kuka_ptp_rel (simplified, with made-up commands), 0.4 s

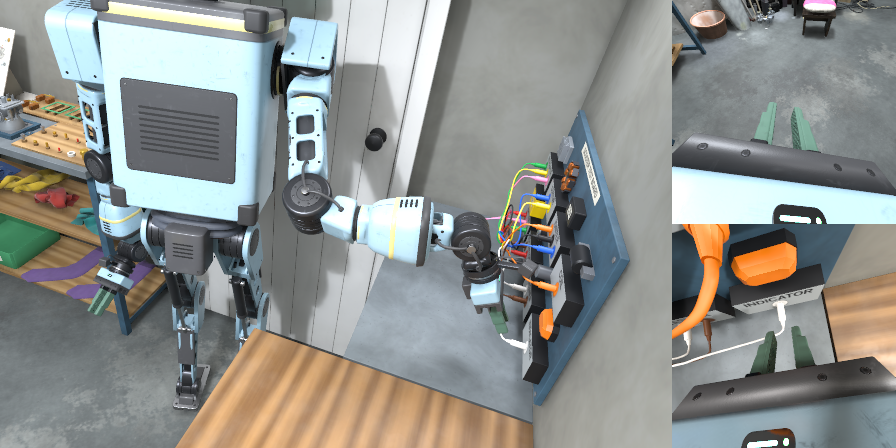R joints -52 4 99 84 56 -65 7, -365 -713 942, -11 -52 -85, -98 22 0, 22. L joints 17 12 -116 24 92 -58 -2, -120 326 504, -80 25 -55, 42 89 -20, 22. Torso joints 513. Base. Camera -1047 -377 1598, 82 2 -58, 10 -99 11

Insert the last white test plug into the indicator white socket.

R: PTP_REL {A1 2.24, A2 -11.49, A3 6.13, A4 18.00, A5 -0.18, A6 -9.03, A7 2.00}
L: PTP_REL {A1 0.07, A2 0.06, A3 -0.14, A4 0.19, A5 0.05, A6 0.05, A7 0.15}
